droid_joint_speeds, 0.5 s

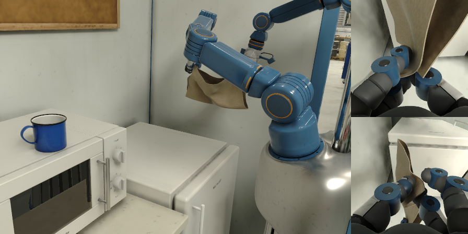R joints -40 32 -2 96 -16 53 -89, 434 91 1201, 15 15 -98, -71 71 0, 0, tips 0 -3 115, 15 26 116, -18 12 121. L joints 32 59 79 68 90 -99 163, 609 266 1199, 19 19 -96, -71 71 0, 0, tips 0 1 115, 22 -5 118, -18 -3 117. Torso joints 286. Camera -715 722 1426, 91 -27 -31, -27 -96 5

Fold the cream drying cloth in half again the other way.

[-0.34, 0.22, 0.00, 0.14, -0.05, -0.27, 0.45, 1.00, 0.000, 0.000, 0.000, 0.000, 0.000, 0.000, 0.000, 0.000, 0.000, 0.70, -0.05, 0.22, 0.62, 0.02, 0.16, 0.03, 1.00, 0.000, 0.000, 0.000, 0.000, 0.000, 0.000, 0.000, 0.000, 0.000, -0.002]
